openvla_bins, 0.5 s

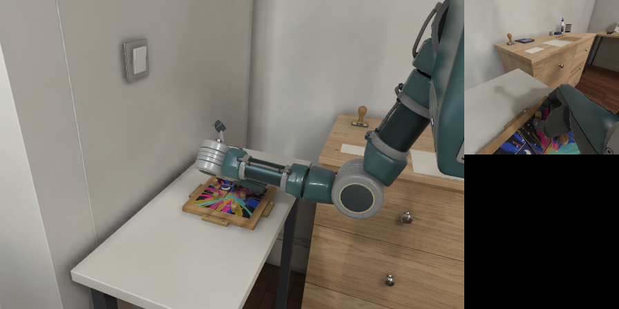R 54 80 1031, -3 45 89, 100 -4 5, 7, tips 15 32 124, 16 62 125, 7 45 63, -10 43 56, -22 42 51. Base. Camera 550, 3 -90 -43

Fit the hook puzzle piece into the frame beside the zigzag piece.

130 96 97 142 106 123 47 128 121 128 127 134 128 128 127 134 128 126 133 128 126 133 128 128 128
